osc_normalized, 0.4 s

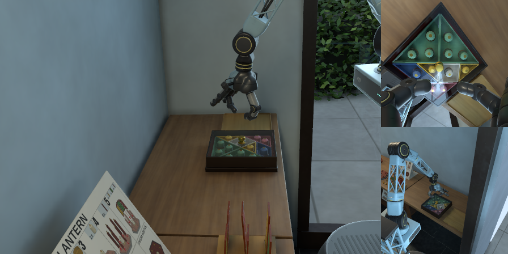R 620 -3 973, 8 -10 -99, 60 -79 12, 45, tips 0 -35 158, 30 122 160, 0 33 160, -30 120 161. Base. Camera 762 1536 1551, 3 -93 -37, -100 0 -6

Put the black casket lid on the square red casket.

[-0.001, 0.000, 0.031, 0.000, 0.000, 0.000, 0.41, 0.000, 0.000, 0.000, 0.000, 0.000, 0.000, 0.000, 0.000, 0.000, 0.000, 0.024, -0.023, 0.000, 0.000, 0.000]
